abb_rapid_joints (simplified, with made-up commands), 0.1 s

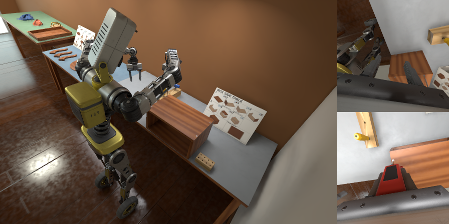R joints 106 0 -107 51 -68 87 41, 547 1 1100, 1 1 -100, 12 -99 0, 42. L joints 99 60 -101 101 -67 80 103, 418 233 1041, -14 -32 -94, 91 -42 0, 60. Torso joints 485. Base. Camera -301 -732 1780, 58 48 -66, 70 -71 9
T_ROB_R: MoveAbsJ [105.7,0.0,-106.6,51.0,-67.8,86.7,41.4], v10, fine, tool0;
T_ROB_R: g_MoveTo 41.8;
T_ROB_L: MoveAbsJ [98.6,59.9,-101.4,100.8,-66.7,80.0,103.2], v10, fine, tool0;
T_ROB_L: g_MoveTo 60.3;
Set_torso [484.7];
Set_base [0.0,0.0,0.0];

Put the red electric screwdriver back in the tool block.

T_ROB_R: MoveAbsJ [106.0,0.0,-106.4,51.1,-67.6,87.0,41.4], v20, fine, tool0;
T_ROB_R: g_MoveTo 31.7;
T_ROB_L: MoveAbsJ [98.5,60.0,-101.4,100.9,-66.8,79.9,103.2], v10, fine, tool0;
